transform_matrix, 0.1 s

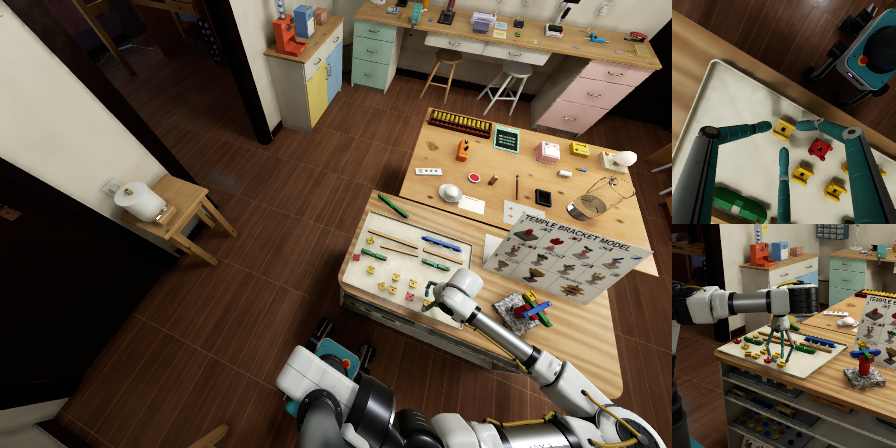R 464 -224 42, -1 0 -100, -13 99 0, 42, tips 0 -28 199, 24 13 199, -24 14 200. Base. Camera 136 24 1006, 41 24 -88, 50 -87 -1
matrix: -0.991 -0.133 -0.007 0.464 -0.133 0.991 -0.004 -0.224 0.008 -0.003 -1.000 0.042; gripper: 0.042; thumb: 0.000 -0.028 0.199; index: 0.024 0.013 0.199; middle: -0.024 0.014 0.200
base: 0.000 0.000 0.000

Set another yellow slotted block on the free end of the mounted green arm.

matrix: -0.991 -0.132 -0.004 0.465 -0.132 0.991 -0.003 -0.223 0.005 -0.003 -1.000 0.021; thumb: 0.000 -0.027 0.199; index: 0.023 0.013 0.199; middle: -0.024 0.014 0.199
